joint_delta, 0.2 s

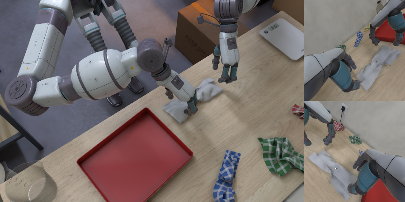R joints 112 47 -63 117 64 -83 50, 729 -98 937, -4 6 -100, 96 29 -2, 61, tips 21 17 153, 30 99 155, 6 99 155. L joints 115 50 -66 120 65 -80 50, 717 109 945, -1 -7 -100, -95 30 -1, 43, tips 22 -27 153, 30 -90 154, 6 -91 154. Torso joints 278. Base. Camera 1069 -467 1790, -41 29 -87, 58 82 0

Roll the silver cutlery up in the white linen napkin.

R494490499495498509498501t500500500i500500500m500500500 L496472495480491499508504t499503501i500498501m500499501 B500500500
